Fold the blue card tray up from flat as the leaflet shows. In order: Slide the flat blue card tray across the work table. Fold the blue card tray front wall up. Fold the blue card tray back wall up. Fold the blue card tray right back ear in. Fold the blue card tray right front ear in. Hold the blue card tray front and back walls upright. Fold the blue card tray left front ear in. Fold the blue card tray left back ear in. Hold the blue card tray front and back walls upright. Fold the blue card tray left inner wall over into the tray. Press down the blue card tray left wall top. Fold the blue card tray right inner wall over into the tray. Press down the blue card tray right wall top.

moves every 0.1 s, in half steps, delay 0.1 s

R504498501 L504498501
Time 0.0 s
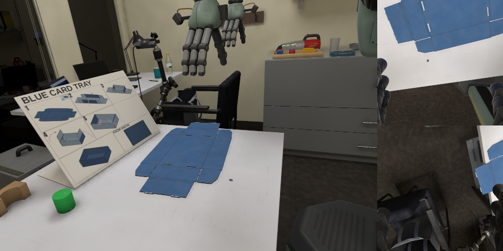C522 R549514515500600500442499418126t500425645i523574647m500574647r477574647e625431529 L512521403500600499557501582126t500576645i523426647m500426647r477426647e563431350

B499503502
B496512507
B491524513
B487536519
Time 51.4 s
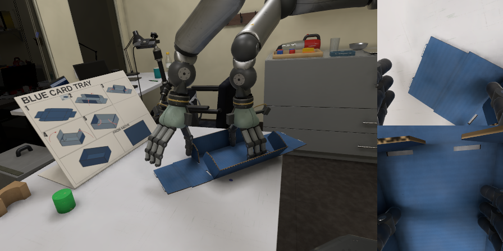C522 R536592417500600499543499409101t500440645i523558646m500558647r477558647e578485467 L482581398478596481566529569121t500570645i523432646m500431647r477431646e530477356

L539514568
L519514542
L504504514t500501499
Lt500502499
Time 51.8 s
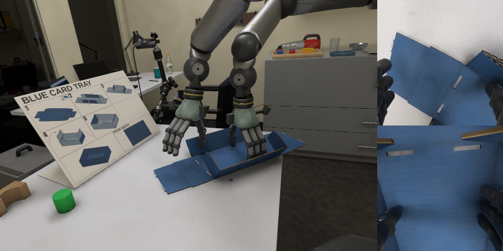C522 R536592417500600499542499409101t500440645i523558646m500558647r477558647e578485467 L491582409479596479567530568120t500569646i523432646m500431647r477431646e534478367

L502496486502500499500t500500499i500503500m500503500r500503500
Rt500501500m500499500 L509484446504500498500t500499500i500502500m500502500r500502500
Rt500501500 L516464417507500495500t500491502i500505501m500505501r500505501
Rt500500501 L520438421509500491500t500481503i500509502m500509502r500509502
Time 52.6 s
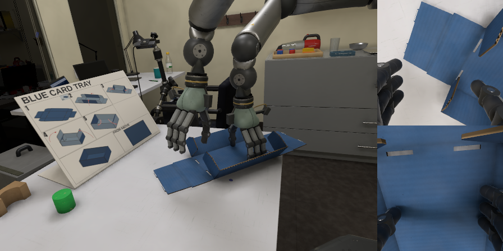C522 R536592417500600499542499409101t500440645i523558646m500558646r477558647e578485467 L496569392485598486569521570090t500551648i523443649m500443649r477443649e529466341

Lt500505498i500498499m500498499r500498499
Rm500498501
hold
L500500500
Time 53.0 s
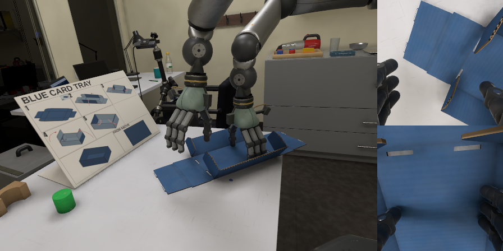C522 R536592417500600499542499409101t500440645i523558646m500558646r477558646e578485467 L496569392485598485569521570106t500562646i523438647m500438647r477438647e529466342

Rt500501500i500501501
hold
hold
R513490505 L528504518504506494500t500498500i500502500m500502500r500503500
R523462512497500499500 L556508537509514490500t500495500r500502500
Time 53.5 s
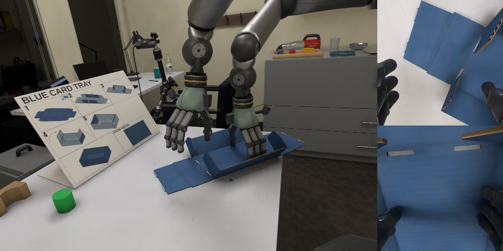C522 R536592417500600499542499409101t500440645i523558647m500559647r477558647e578485467 L496569392485598485569521570108t500564645i523438647m500437647r477437647e529466342

R519442524487500495500m500500499 L567506543510516489500t500486501i500506501m500506501r500506501
R516438532477500488500i500499499m500501499 L570504544512516488500t500498500i500503500m500502500r500502500
R513440538471500484500t500499500r500499500 L569506546511516486500t500499500i500505500m500504500r500505500
R511450535472500486500m500501500 L560514541510514487500t500502499m500503499
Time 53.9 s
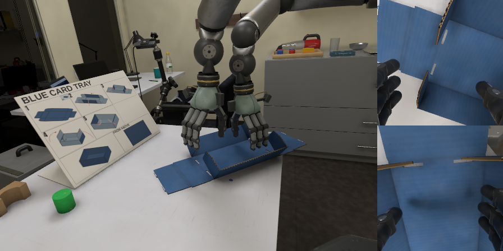C522 R540582421505599490542489410099t500441645i523558647m500557647r477559647e583480478 L509571401493600494577509563096t500556646i523442647m500441647r477442647e529468341

R505468522482500493500 L537550525508508492500t500500499i500504500m500504500r500504500
R503488507 L515582509t500498500i500505500m500504500r500505500
L502584499t500497500m500505500r500505500
L499566498500500500500t500496500i500503500
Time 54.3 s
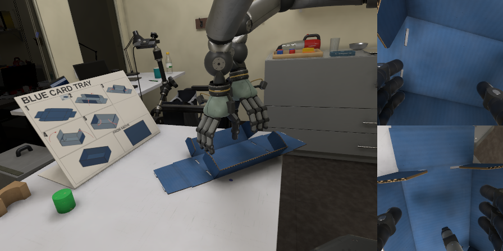C522 R541575426511597476541474413100t500440645i523558646m500558647r477558647e588478487 L517582407498600499582502558094t500557645i523446647m500445647r477446647e528475344

L504546498
L504530498t500499500
L502518499t500495500i500504500m500504500r500504500
L502522499t500489500i500507500m500507500r500506500
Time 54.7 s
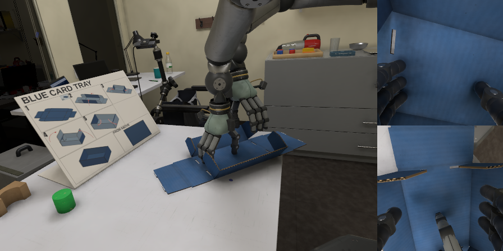C522 R541575426511597476541474413100t500440645i523558646m500558647r477558647e587478487 L517592407498600499582502557087t500554645i523449647m500449646r477449646e528481346

hold
Lt500490501i500505501m500505501r500505501
Lt500492501i500503501m500503501r500504501
Lt500494501i500502501m500502501r500502501
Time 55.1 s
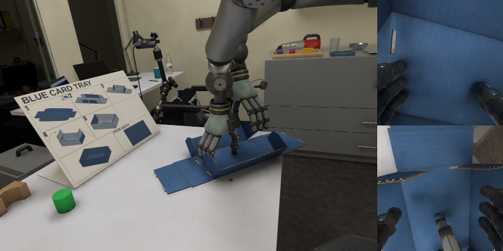C522 R542575426511597476541474413100t500440645i523558646m500558647r477558647e587479486 L517592407498600499582502557086t500554645i523451646m500450646r477450646e528482346

Lt500496500i500501500
Lt500497500m500501500r500502500
R498500501 Lr500501500
R496502502 Lt500498500i500500501
Lt500498501m500500501
Li500500501
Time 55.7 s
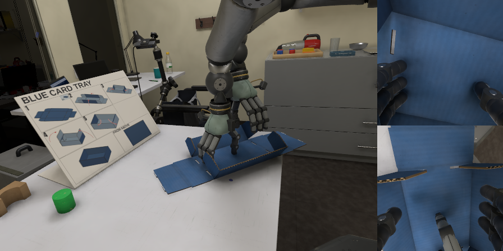C522 R541575426511597476541474413100t500440645i523558646m500558647r477558647e587479486 L517592407498600499582502557086t500553644i523450646m500450646r477449646e528482347

hold
Lt500499501
Rt500497500i500503500m500503500r500503500
Rt500494500i500507500m500506500r500506500
Rt500491500i500510500m500509500r500509500
Rt500489500i500511500m500511500r500510500
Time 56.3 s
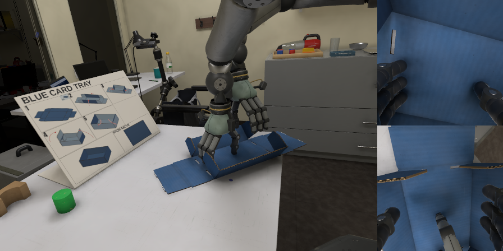C522 R541575426511597476541474413108t500437645i523562646m500562647r477562647e587479486 L517592407498600499582502557086t500553645i523450646m500450646r477449646e528482346

Rt500491500m500511499r500511499
Rt500490498i500510498m500511497r500511497
Rt500487495i500511496m500510496r500511496
Rt500487494i500512494m500511494r500511494
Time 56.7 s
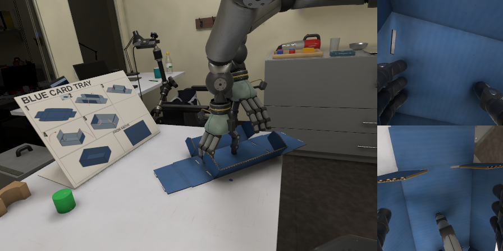C522 R541575426511597476541474413126t500425644i523575645m500576645r477576645e587479486 L517592407498600499582502557086t500553645i523450646m500450646r477449646e528482346

Rt500487492i500512493m500512493r500511493
Rt500487491i500512492m500512492r500512492
Rt500487490i500513492m500512492r500513492
Rt500487489i500513491m500513491r500513491
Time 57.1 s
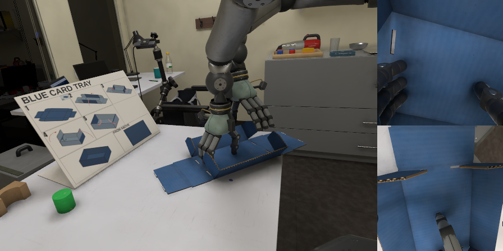C522 R541575426511597476541474413126t500410636i523589637m500589637r477589637e587479486 L517592407498600499582502557086t500553645i523450646m500450646r477449646e528482346

Rt500489490i500511492m500511492r500511492
Ri500507495m500507495r500507495
hold
R499502503
